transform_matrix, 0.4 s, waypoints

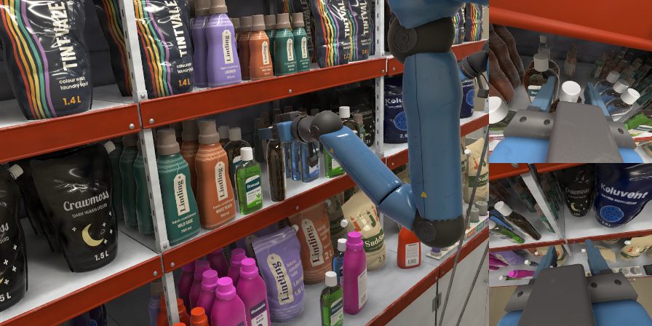R 546 -209 569, 72 35 -60, 44 -90 0, 57. L 500 359 541, 95 25 -19, 25 -97 0, 59. Base. Camera -627 782 810, 92 -27 -28, -31 -95 -8
right matrix: 0.539 0.443 0.716 0.546 0.269 -0.896 0.353 -0.209 0.798 0.002 -0.602 0.569; gripper: 0.057
left matrix: 0.179 0.252 0.951 0.500 0.051 -0.968 0.246 0.359 0.983 0.004 -0.186 0.541; gripper: 0.059
base: 0.000 0.000 0.000

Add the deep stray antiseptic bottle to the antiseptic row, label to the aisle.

left matrix: 0.161 0.616 0.771 0.496 0.127 -0.788 0.603 0.360 0.979 0.001 -0.204 0.541
